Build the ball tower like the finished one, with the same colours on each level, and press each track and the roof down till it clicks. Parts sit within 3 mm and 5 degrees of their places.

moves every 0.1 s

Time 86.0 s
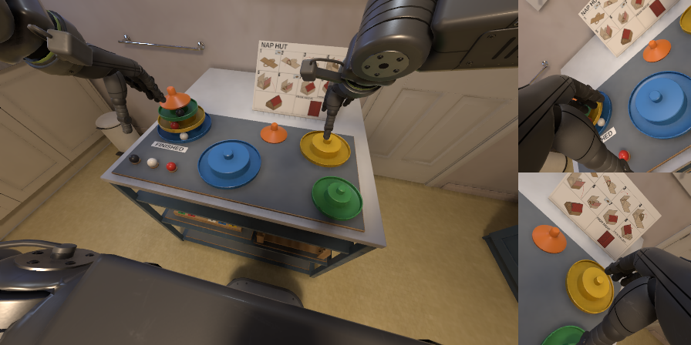C553 R537555328500600500523500597081t513490603i518589604m503590605r489590602l476588586e593496261 L446543319500600500477500403081t513510603i518411604m503411605r489410602l476412586e381514253 E513553

R501499499 L501499499
B501504503
B502514511
L498500499 B503527521
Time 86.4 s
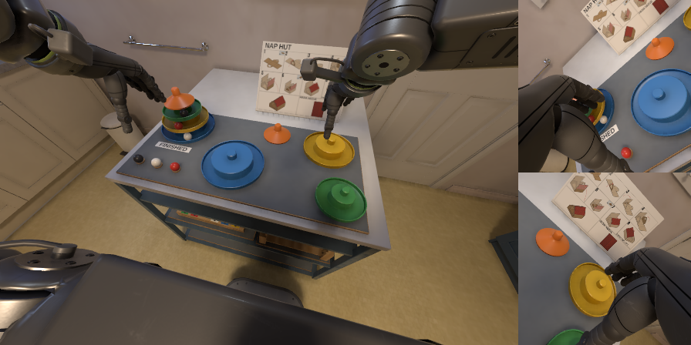C553 R536555328499600500523500597081t513490603i518589604m503590605r489590602l476588586e592496260 L446543319500600500477500403081t513510603i518411604m503411605r489410602l476412586e380514254 E513553

B504539531
B505548538
B505554542
B505555543
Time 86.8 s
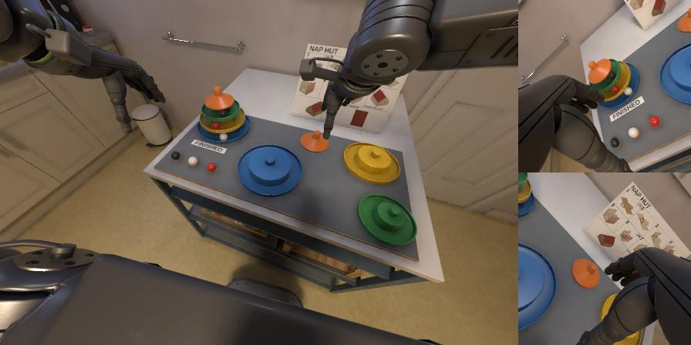C553 R537555328500600499523500597081t513490603i518589604m503590605r489590602l476588586e596496258 L446544319501600500477500403081t513510603i518411604m503411605r489410602l476412586e384514253 E513553

B505553542
B505547538
B504539531
R503500498 B503527521
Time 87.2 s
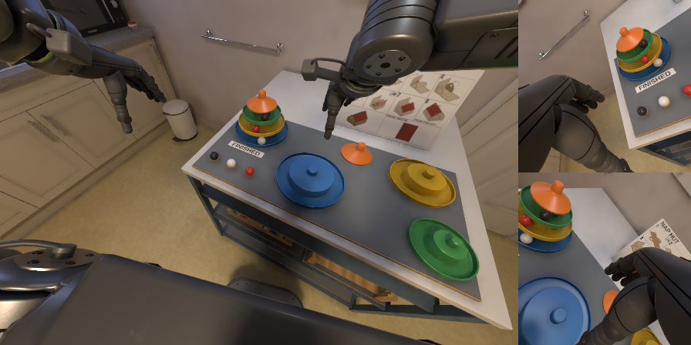C553 R537554327501600499523500597081t513490603i518589604m503590605r489590602l476588586e596496259 L447544319501600500477500403081t513510603i518411604m503411605r489410602l476412586e384514252 E513553

B501514511
hold
hold
hold
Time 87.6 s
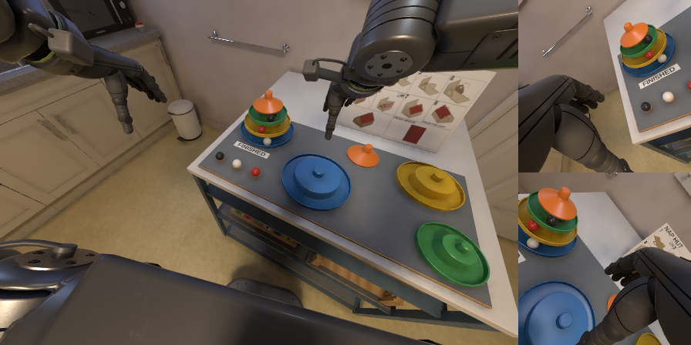C553 R537555328500600500523500597081t513490603i518589604m503590605r489590602l476588586e593496261 L447543319500600500477500403081t513510603i518411604m503411605r489410602l476412586e380513253 E513553

hold
hold
hold
hold
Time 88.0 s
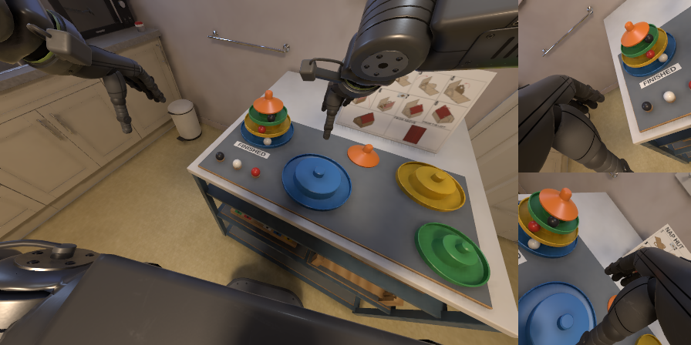C553 R537555328500600500523500597081t513490603i518589604m503590605r489590602l476588586e593496261 L446544319501600500477500403081t513510603i518411604m503411605r489410602l476412586e381514252 E513553

hold
hold
hold
hold
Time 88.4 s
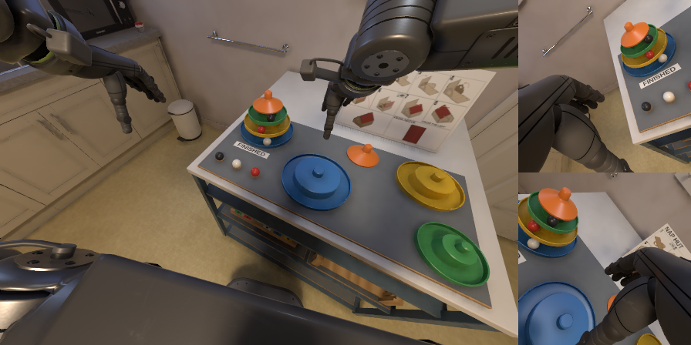C553 R537555328500600500523500597081t513490603i518589604m503590605r489590602l476588586e592496261 L446543319500600500477500403081t513510603i518411604m503411605r489410602l476412586e380514253 E513553

E497500
E478499
E449498
E423497
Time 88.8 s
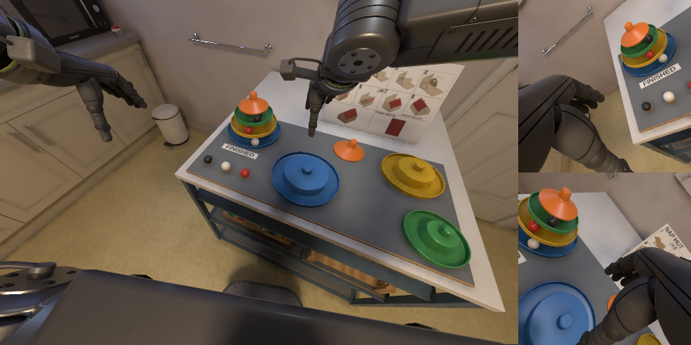C552 R524555331500600500511500599081t513490603i518589604m503590605r489590602l476588586e588496272 L436544312500600500490500401081t513510603i518411604m503411605r489410602l476412586e378514238 E506552

E414497
E427497
hold
hold
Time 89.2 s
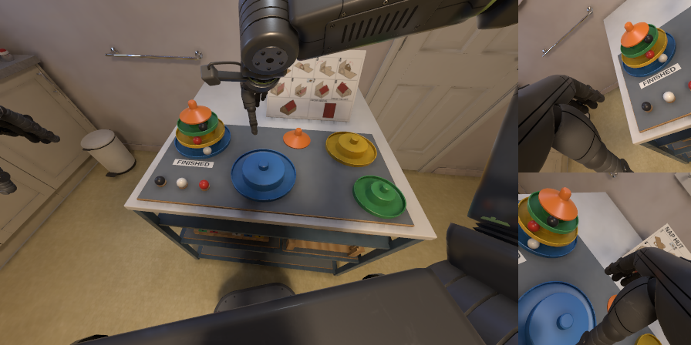C552 R494555334500600500482500598081t513490603i518589604m503590605r489590602l476588586e572496296 L414544290500600500518500402081t513510603i518411604m503411605r489410602l476412586e381514203 E489552

hold
hold
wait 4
Lr500504501
Li501500500m501500500r500524499l501513505
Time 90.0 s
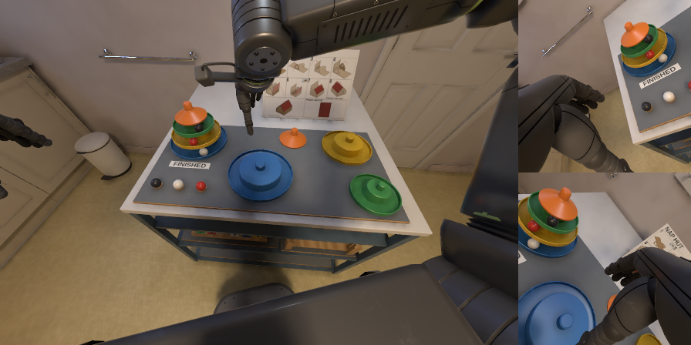C552 R492555334500600500480500598081t513490603i518589604m503590605r489590602l476588586e571496297 L414544289500600500520500402081t513510603i518411604m503411605r489412603l476412586e381514201 E489552

Li502500500r501551481l504539502
Lm502500500r502551460l506554482
Lr502531456l505541462
Lr502508470l503518463
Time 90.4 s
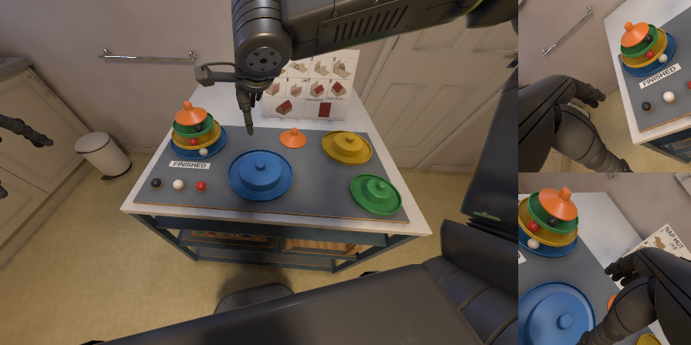C552 R492555334500600500480500598081t513490603i518589604m503590605r489590602l476588586e571496297 L414544289500600500520500402081t513510603i520411604m505411605r491467563l482468563e381514201 E489552

hold
Ll501500495
Lr500500499l500500498
Rr500496501
Ri501500500m501500500r500476499l501487505 Ll500500499
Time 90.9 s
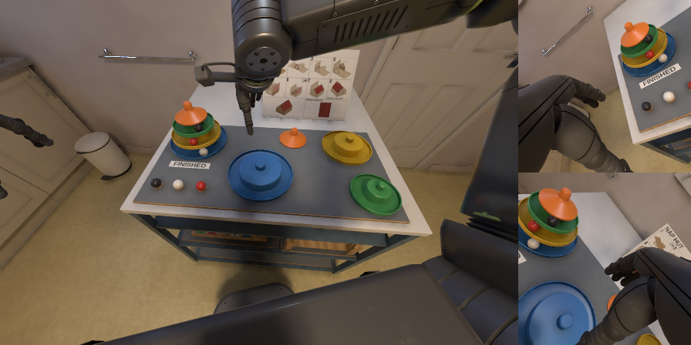C552 R492555334500600500480500598081t513490603i518589604m503590605r489589602l476588586e571496297 L414544289500600500520500402081t513511603i520411604m505411605r492466556l482468551e381514201 E489552

Ri502500500r501449481l504461502 Ll500500499
Rm502500500r502449459l506446482
Rr503469456l505459462
Rl503482463
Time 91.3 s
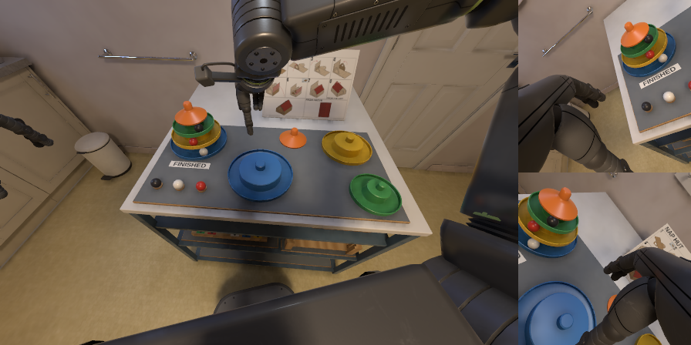C552 R492555334500600500480500598081t513490603i520589604m505590605r492534567l482534572e571496297 L414544289500600500520500402081t513511603i520411604m505411605r492466556l482468550e381514201 E489552

Rr500500489
Rr500501497l500500495
Rr500500498l500500498
L498501500501499499500
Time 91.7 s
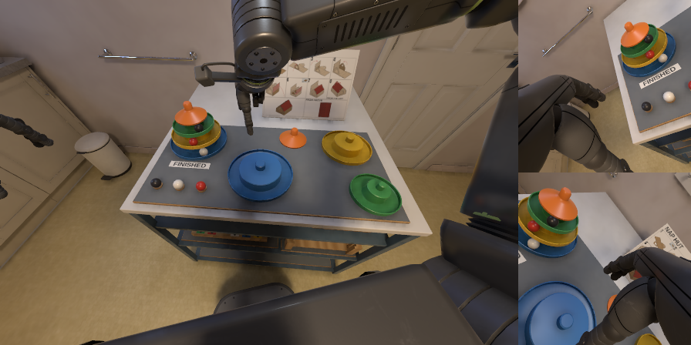C552 R492555334500600500480500598081t513489603i520589604m505590605r492534556l482532551e571496297 L414544289500600500520500402081t513511603i520411604m505411605r492466556l482468550e381514201 E489552

L494503502501498498500
L487507505502496495500
L481512509503494493500
L477519513504492491500
